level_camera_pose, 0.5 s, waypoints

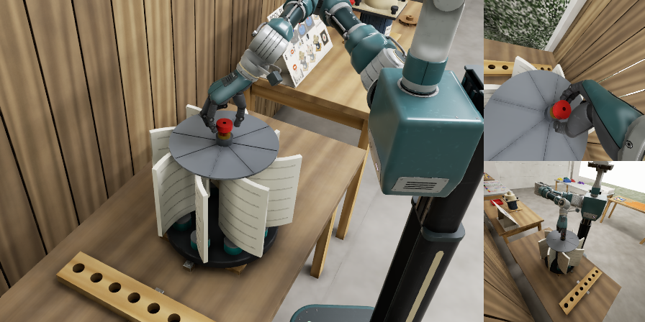R -10 729 1003, 0 100 1, -96 1 -29, 44, tips 15 17 125, 24 77 126, 7 76 125, -10 41 61, -21 39 56. Base. Camera 1801, 3 64 76, 100 -4 0
R497682501500600501404501471044t500500500i500500500m500500500r500500500l500500500 B500500500

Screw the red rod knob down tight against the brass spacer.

R497682501500600500459500409043t500501500i500499500r500500503l500500503
